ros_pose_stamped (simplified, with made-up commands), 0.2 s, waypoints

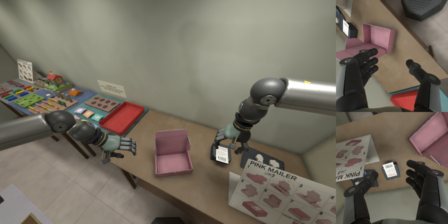R 423 -282 329, 1 0 -100, 53 85 0, 65, tips 0 -42 145, 23 41 147, 0 41 146, -23 41 147. L 432 207 262, 9 -49 -87, -18 85 -50, 65, tips 0 42 145, 23 -40 146, 0 -40 146, -23 -41 146. Base. Head 0 41. Camera 137 -3 802, 75 0 -66, 0 -100 0
right_pose: {position: {x: 0.4226, y: -0.2821, z: 0.3294}, orientation: {x: 0.278, y: 0.961, z: 0.000, w: 0.003}}
right_gripper: {position: 0.0650}
right_thumb: {thumb_x: 0.0000, thumb_y: -0.0419, thumb_z: 0.1451}
right_index: {index_x: 0.0230, index_y: 0.0413, index_z: 0.1469}
right_middle: {middle_x: 0.0000, middle_y: 0.0409, middle_z: 0.1463}
right_ring: {ring_x: -0.0230, ring_y: 0.0410, ring_z: 0.1465}
left_pose: {position: {x: 0.4319, y: 0.2071, z: 0.2616}, orientation: {x: -0.101, y: 0.961, z: -0.256, w: 0.022}}
left_gripper: {position: 0.0649}
left_thumb: {thumb_x: 0.0000, thumb_y: 0.0424, thumb_z: 0.1449}
left_index: {index_x: 0.0230, index_y: -0.0401, index_z: 0.1460}
left_middle: {middle_x: 0.0000, middle_y: -0.0402, middle_z: 0.1463}
left_ring: {ring_x: -0.0230, ring_y: -0.0406, ring_z: 0.1465}
base: {forward: 0.0000, left: 0.0000, turn_left: 0.000}
head: {pan: 0.000, tilt: 0.722}

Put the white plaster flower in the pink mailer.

right_pose: {position: {x: 0.4228, y: -0.2815, z: 0.3294}, orientation: {x: 0.278, y: 0.960, z: 0.003, w: 0.002}}
right_gripper: {position: 0.0649}
right_thumb: {thumb_x: 0.0000, thumb_y: -0.0421, thumb_z: 0.1451}
right_index: {index_x: 0.0230, index_y: 0.0407, index_z: 0.1471}
right_middle: {middle_x: 0.0000, middle_y: 0.0413, middle_z: 0.1464}
right_ring: {ring_x: -0.0230, ring_y: 0.0413, ring_z: 0.1467}
left_pose: {position: {x: 0.4321, y: 0.2077, z: 0.2614}, orientation: {x: -0.101, y: 0.961, z: -0.257, w: 0.022}}
left_gripper: {position: 0.0651}
left_thumb: {thumb_x: 0.0000, thumb_y: 0.0421, thumb_z: 0.1448}
left_index: {index_x: 0.0230, index_y: -0.0404, index_z: 0.1460}
left_middle: {middle_x: 0.0000, middle_y: -0.0406, middle_z: 0.1463}
base: {forward: -0.0038, left: -0.0413, turn_left: 0.059}
head: {pan: 0.000, tilt: 0.724}
